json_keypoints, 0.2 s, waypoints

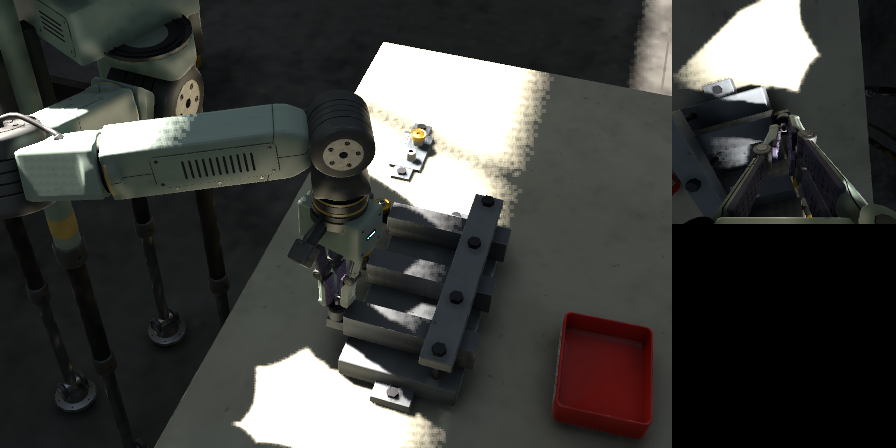R 642 -42 88, 0 0 -100, -99 -16 0, 8. Base. Camera 1134 -553 895, -50 51 -70, 72 70 0
{"arm": {"points": [642.3, -42.7, 208.2, 656.2, -40.1, 88.2, 628.6, -44.6, 88.2]}, "base": [0.0, 0.0, 0.000]}

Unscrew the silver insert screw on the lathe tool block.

{"arm": {"points": [640.9, -42.7, 208.2, 650.5, -39.2, 88.2, 631.5, -45.5, 88.2]}, "base": [-0.2, 0.0, 0.000]}
